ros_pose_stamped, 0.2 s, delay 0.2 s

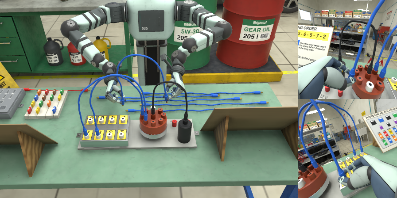R 637 -140 114, 58 72 -38, 78 -63 0, 4, tips 14 27 105, 13 49 106, 5 38 53, -9 36 47. L 671 61 159, 49 -63 -60, -81 -59 -4, 2, tips 13 -30 104, 13 -51 105, 6 -38 53, -9 -36 47. Base. Camera 1554 -1 856, -78 -1 -63, 0 100 -2
right_pose: {position: {x: 0.6372, y: -0.1399, z: 0.1140}, orientation: {x: -0.750, y: -0.359, z: -0.500, w: 0.241}}
right_gripper: {position: 0.0039}
right_thumb: {thumb_x: 0.0139, thumb_y: 0.0271, thumb_z: 0.1046}
right_index: {index_x: 0.0135, index_y: 0.0494, index_z: 0.1057}
right_middle: {middle_x: 0.0052, middle_y: 0.0379, middle_z: 0.0527}
right_ring: {ring_x: -0.0087, ring_y: 0.0362, ring_z: 0.0469}
left_pose: {position: {x: 0.6712, y: 0.0607, z: 0.1590}, orientation: {x: 0.794, y: -0.411, z: 0.407, w: 0.189}}
left_gripper: {position: 0.0021}
left_thumb: {thumb_x: 0.0127, thumb_y: -0.0296, thumb_z: 0.1040}
left_index: {index_x: 0.0134, index_y: -0.0509, index_z: 0.1047}
left_middle: {middle_x: 0.0057, middle_y: -0.0378, middle_z: 0.0525}
left_ring: {ring_x: -0.0085, ring_y: -0.0355, ring_z: 0.0472}
base: {forward: 0.0000, left: 0.0000, turn_left: 0.000}

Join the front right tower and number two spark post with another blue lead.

right_pose: {position: {x: 0.6815, y: -0.1423, z: 0.1157}, orientation: {x: -0.757, y: -0.241, z: -0.577, w: 0.188}}
right_gripper: {position: 0.0000}
right_thumb: {thumb_x: 0.0142, thumb_y: 0.0390, thumb_z: 0.1008}
right_index: {index_x: 0.0151, index_y: 0.0374, index_z: 0.1017}
right_middle: {middle_x: 0.0052, middle_y: 0.0374, middle_z: 0.0531}
left_pose: {position: {x: 0.6969, y: -0.0095, z: 0.1648}, orientation: {x: 0.806, y: -0.343, z: 0.445, w: 0.188}}
left_gripper: {position: 0.0004}
left_thumb: {thumb_x: 0.0154, thumb_y: -0.0499, thumb_z: 0.0954}
left_index: {index_x: 0.0168, index_y: -0.0310, index_z: 0.0954}
left_middle: {middle_x: 0.0057, middle_y: -0.0373, middle_z: 0.0529}
left_ring: {ring_x: -0.0085, ring_y: -0.0356, ring_z: 0.0472}
base: {forward: -0.0001, left: 0.0000, turn_left: 0.000}
